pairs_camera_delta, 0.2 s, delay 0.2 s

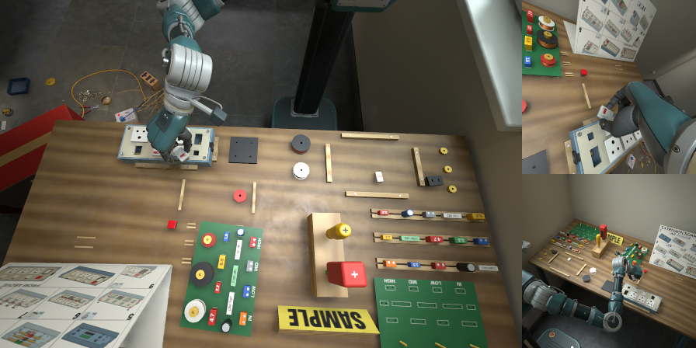R -203 -52 601, -1 34 94, -72 65 -24, 10, tips 16 30 124, 16 64 125, 6 45 63, -10 43 56, -22 42 51. Base. Camera 667, 1 -33 -95

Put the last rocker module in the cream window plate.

position x=-104 y=-25 z=+22 rotation rx=-0.2 ry=+10.6 rz=+31.1 grip=-10 thumb thumb_x=+2 thumb_y=+17 thumb_z=-5 index index_x=+1 index_y=-16 index_z=-5 middle middle_x=+0 middle_y=+0 middle_z=+0 ring ring_x=+0 ring_y=+0 ring_z=+0 little little_x=+0 little_y=+0 little_z=+0 | base forward=+0 left=+0 turn_left=+0.0
